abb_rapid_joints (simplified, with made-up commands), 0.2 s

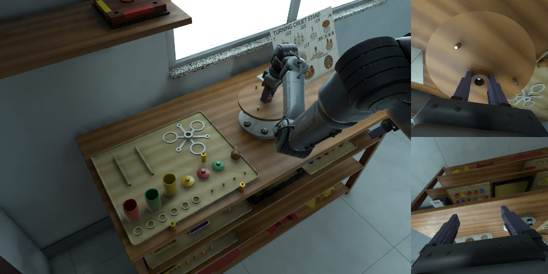R joints -35 19 -16 135 -12 -71 17, 287 -158 144, 40 14 -91, -34 94 0, 94. L joints 20 4 -24 85 24 -97 34, 550 177 142, 14 11 -98, -60 80 1, 37. Torso joints 567. Base. Camera -324 625 923, 67 -15 -73, -22 -98 0
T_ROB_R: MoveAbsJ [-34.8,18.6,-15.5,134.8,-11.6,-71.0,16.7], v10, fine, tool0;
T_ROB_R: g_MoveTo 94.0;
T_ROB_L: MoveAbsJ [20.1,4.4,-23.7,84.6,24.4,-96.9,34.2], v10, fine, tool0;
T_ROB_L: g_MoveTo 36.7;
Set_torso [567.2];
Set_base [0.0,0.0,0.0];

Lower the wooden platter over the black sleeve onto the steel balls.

T_ROB_R: MoveAbsJ [-34.8,18.6,-15.4,134.8,-11.7,-71.0,16.7], v10, fine, tool0;
T_ROB_L: MoveAbsJ [20.4,4.3,-24.2,84.3,24.5,-97.2,34.5], v20, fine, tool0;
T_ROB_L: g_MoveTo 26.8;
Set_base [0.0,-0.1,0.0];
